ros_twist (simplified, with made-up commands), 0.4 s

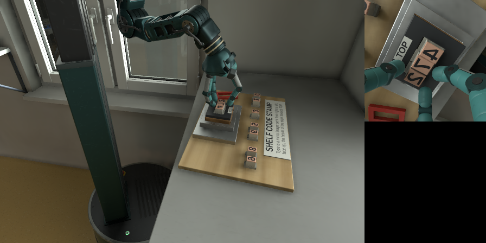R 285 -260 82, 1 -5 -100, -85 53 -4, 35, tips 0 -38 153, 17 10 153, -17 10 152. Base. Camera 5 -868 463, 22 79 -57, 96 -27 -1

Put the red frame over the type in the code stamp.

twist: {linear: {x: 0.011, y: 0.017, z: 0.052}, angular: {x: 0.00, y: 0.01, z: 0.04}}
gripper: {position: 0.073}
thumb: {thumb_x: 0.000, thumb_y: -0.023, thumb_z: 0.000}
index: {index_x: 0.023, index_y: 0.012, index_z: 0.000}
middle: {middle_x: -0.023, middle_y: 0.013, middle_z: -0.001}
cmd_vel: {linear: {x: 0.000, y: 0.000}, angular: {z: 0.000}}
